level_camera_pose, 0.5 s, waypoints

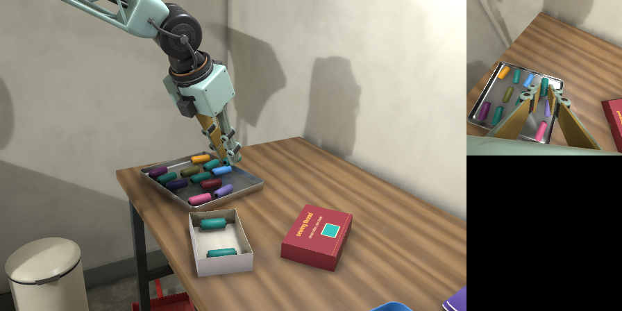R -9 386 947, 30 88 37, 77 1 -64, 21. Base. Camera 484, 0 38 92, 100 -1 0
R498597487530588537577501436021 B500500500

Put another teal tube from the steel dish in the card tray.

R494594448517598507536500407019
